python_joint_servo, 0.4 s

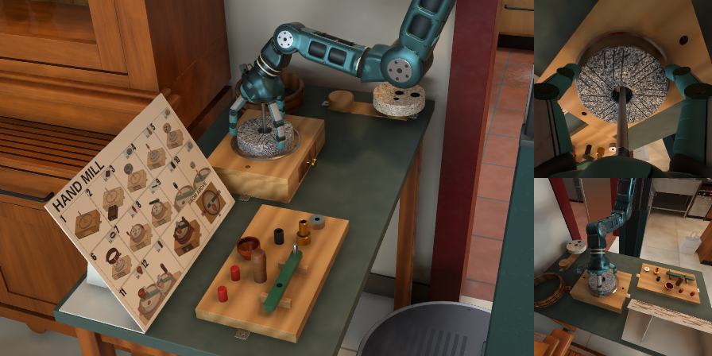R joints 7 11 89 18 -64 150, 507 -20 902, 1 -1 -100, -94 -34 0, 132, tips 0 -75 153, 63 37 153, -65 38 153. Torso joints 817. Base. Camera -81 1331 1785, 33 -75 -57, -93 -36 -6
arm.servo_j([0.118, 0.186, 1.557, 0.321, -1.114, 2.626])
arm.gripper.move(0.132)
arm.move_thumb(0.000, -0.075, 0.153)
arm.move_index(0.063, 0.037, 0.153)
arm.move_middle(-0.065, 0.038, 0.153)
torso.move(0.817)
base.move(0.000, 0.000, 0.000)

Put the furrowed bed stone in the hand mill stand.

arm.servo_j([0.119, 0.186, 1.554, 0.322, -1.114, 2.625])
arm.gripper.move(0.142)
arm.move_thumb(0.000, -0.080, 0.153)
arm.move_index(0.070, 0.040, 0.153)
arm.move_middle(-0.069, 0.040, 0.153)
